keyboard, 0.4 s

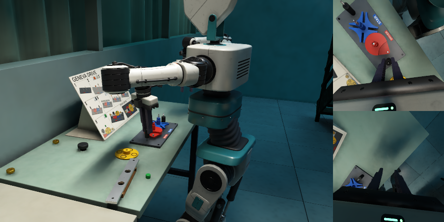R 126 374 1541, 0 100 0, 97 0 24, 42. L -71 473 1167, 10 99 10, 70 0 -72, 20. Base. Camera 541, 1 31 95, 100 -3 0

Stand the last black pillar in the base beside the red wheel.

L> f17 x20
